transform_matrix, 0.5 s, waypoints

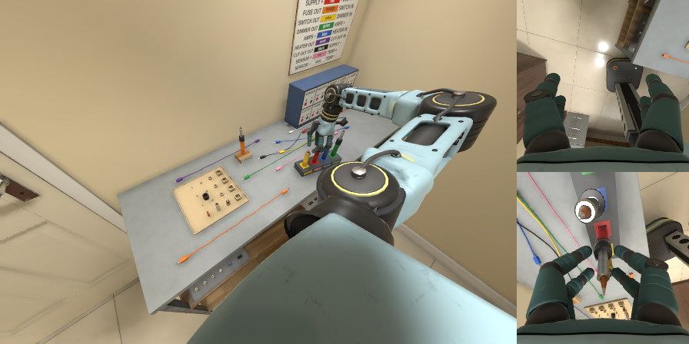R 254 -647 134, 6 8 -100, -79 61 0, 28, tips 18 -22 131, 19 23 131, -19 21 131, -19 -21 131. L 391 268 328, 0 0 -100, 0 -100 0, 112, tips 19 66 131, 19 -66 131, -19 -66 131, -19 66 131. Base. Head -52 50. Camera 100 -62 619, 40 -51 -76, -78 -62 0
right matrix: -0.607 -0.793 0.057 0.254 -0.789 0.610 0.079 -0.647 -0.098 0.003 -0.995 0.134; gripper: 0.028; thumb: 0.018 -0.022 0.131; index: 0.019 0.023 0.131; middle: -0.019 0.021 0.131; ring: -0.019 -0.021 0.131
left matrix: 1.000 0.001 -0.002 0.391 0.001 -1.000 0.000 0.268 -0.002 0.000 -1.000 0.328; gripper: 0.112; thumb: 0.019 0.066 0.131; index: 0.019 -0.066 0.131; middle: -0.019 -0.066 0.131; ring: -0.019 0.066 0.131
base: 0.000 0.000 0.000
head: -0.901 0.864

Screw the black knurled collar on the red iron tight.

right matrix: 0.342 -0.939 -0.038 0.236 -0.934 -0.344 0.091 -0.644 -0.099 0.005 -0.995 0.134; gripper: 0.027; thumb: 0.018 -0.020 0.131; index: 0.019 0.020 0.131; middle: -0.019 0.020 0.131; ring: -0.019 -0.020 0.131
left matrix: 1.000 0.001 -0.003 0.391 0.001 -1.000 0.000 0.268 -0.003 0.000 -1.000 0.328
head: -0.899 0.865
